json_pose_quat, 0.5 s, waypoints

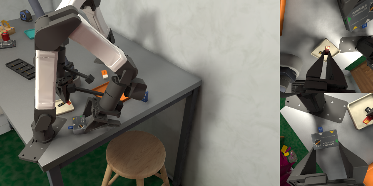R 175 -221 24, -38 -19 -90, -50 87 3, 70. L 67 -147 44, -11 -12 -99, -22 -97 14, 11. Camera 512 -836 660, -19 78 -60, 97 25 2
{"right": {"position": [0.175, -0.221, 0.024], "rotation": [0.216, 0.253, -0.942, 0.044], "gripper": 0.070}, "left": {"position": [0.067, -0.147, 0.044], "rotation": [0.067, 0.990, -0.113, -0.048], "gripper": 0.011}}

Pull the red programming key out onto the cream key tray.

{"right": {"position": [0.172, -0.224, 0.021], "rotation": [0.218, 0.258, -0.940, 0.048], "gripper": 0.075}, "left": {"position": [0.067, -0.146, 0.041], "rotation": [0.068, 0.990, -0.114, -0.050], "gripper": 0.008}}
